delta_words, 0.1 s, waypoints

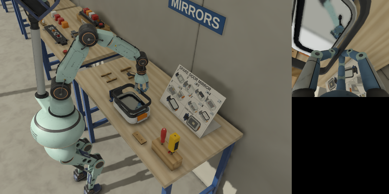R -3 1105 1342, 1 100 0, 77 -1 64, 6, tips 0 -14 146, 5 8 144, -5 8 143. Base. Camera 1241, 2 65 76, 100 -2 0

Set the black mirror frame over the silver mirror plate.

R right 2 down 8 near 6 cw 3 tipleft 1 open 23t500530479i472480473m527480473 B500501500
